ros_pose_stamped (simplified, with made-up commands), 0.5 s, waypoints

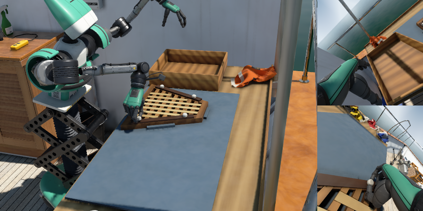R 510 -238 896, 0 -1 -100, 1 -100 1, 6, tips 18 34 106, 18 64 107, 7 45 65, -10 42 57, -22 41 52. L 462 473 1101, 0 0 -100, -100 0 0, 96, tips 15 12 123, 21 -106 124, 4 -106 125, -12 -107 122, -28 -104 102. Base. Camera 1050 -1440 1677, -31 82 -48, 95 32 -6
right_pose: {position: {x: 0.5100, y: -0.2380, z: 0.8961}, orientation: {x: 1.000, y: 0.004, z: 0.000, w: 0.006}}
right_gripper: {position: 0.0058}
right_thumb: {thumb_x: 0.0178, thumb_y: 0.0339, thumb_z: 0.1055}
right_index: {index_x: 0.0176, index_y: 0.0645, index_z: 0.1072}
right_middle: {middle_x: 0.0067, middle_y: 0.0448, middle_z: 0.0647}
right_ring: {ring_x: -0.0105, ring_y: 0.0421, ring_z: 0.0573}
right_little: {little_x: -0.0216, little_y: 0.0413, little_z: 0.0521}
left_pose: {position: {x: 0.4620, y: 0.4731, z: 1.1009}, orientation: {x: 0.707, y: -0.707, z: 0.000, w: 0.002}}
left_gripper: {position: 0.0960}
left_thumb: {thumb_x: 0.0151, thumb_y: 0.0120, thumb_z: 0.1231}
left_index: {index_x: 0.0211, index_y: -0.1057, index_z: 0.1242}
left_middle: {middle_x: 0.0040, middle_y: -0.1062, middle_z: 0.1253}
left_ring: {ring_x: -0.0125, ring_y: -0.1069, ring_z: 0.1215}
left_little: {little_x: -0.0281, little_y: -0.1044, little_z: 0.1022}
base: {forward: 0.0000, left: 0.0000, turn_left: 0.000}

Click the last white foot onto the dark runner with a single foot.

right_pose: {position: {x: 0.5092, y: -0.2371, z: 0.8909}, orientation: {x: 1.000, y: 0.004, z: -0.002, w: 0.003}}
right_gripper: {position: 0.0018}
right_thumb: {thumb_x: 0.0184, thumb_y: 0.0366, thumb_z: 0.1043}
right_index: {index_x: 0.0175, index_y: 0.0628, index_z: 0.1059}
right_middle: {middle_x: 0.0067, middle_y: 0.0449, middle_z: 0.0647}
right_ring: {ring_x: -0.0097, ring_y: 0.0413, ring_z: 0.0579}
right_little: {little_x: -0.0210, little_y: 0.0405, little_z: 0.0529}
left_pose: {position: {x: 0.4616, y: 0.4725, z: 1.1004}, orientation: {x: 0.707, y: -0.707, z: 0.000, w: 0.001}}
base: {forward: 0.0008, left: 0.0003, turn_left: 0.000}
